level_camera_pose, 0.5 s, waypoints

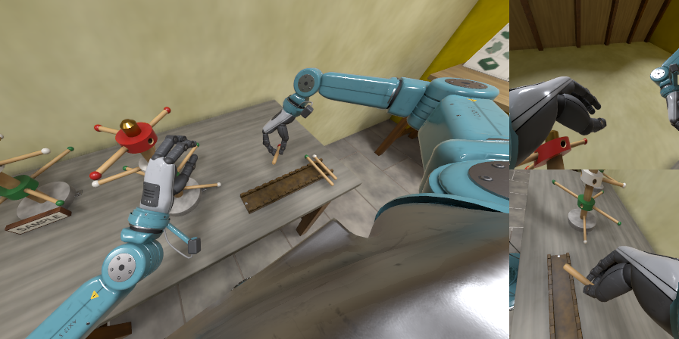R 76 422 397, 18 92 -33, -93 27 24, 8, tips 15 35 124, 21 58 125, 4 58 125. L -139 273 255, 27 24 93, 0 97 -25, 20, tips 15 -29 124, 21 -64 126, 4 -65 125. Base. Head -32 53. Camera 587, 0 80 60, 100 0 0
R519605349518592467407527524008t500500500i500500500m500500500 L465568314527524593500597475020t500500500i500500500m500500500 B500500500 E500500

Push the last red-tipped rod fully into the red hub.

R503595343514588455424539552000t501510497i500494498m500497499 L471578303528501596497600500020
